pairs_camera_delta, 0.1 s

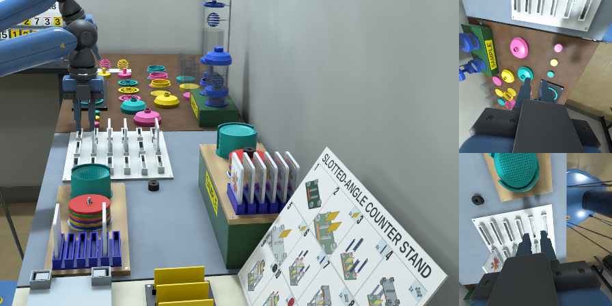R -362 -70 1488, -5 93 36, -98 3 -20, 22. L -425 -299 1846, 29 80 53, -94 34 0, 22. Base. Camera 630, 5 -93 -37

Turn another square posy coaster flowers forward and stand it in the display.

R: position x=-6 y=-23 z=+63 rotation rx=+0.5 ry=+0.0 rz=+0.1 | L: position x=+0 y=+0 z=+0 | base forward=+0 left=+0 turn_left=+0.0
